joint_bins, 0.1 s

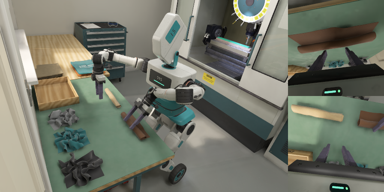R joints 105 42 -86 90 -78 104 -119, 487 -222 133, 0 1 -100, 19 98 1, 51. L joints 113 21 -116 136 50 -76 114, 430 42 37, 67 -13 -73, 19 98 0, 79. Torso joints 228. Base. Camera 1052 808 837, -59 -62 -51, -75 65 8

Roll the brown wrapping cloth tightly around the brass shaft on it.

128 128 128 128 128 128 128 101 125 127 126 125 124 129 128 157 128 128 128 128
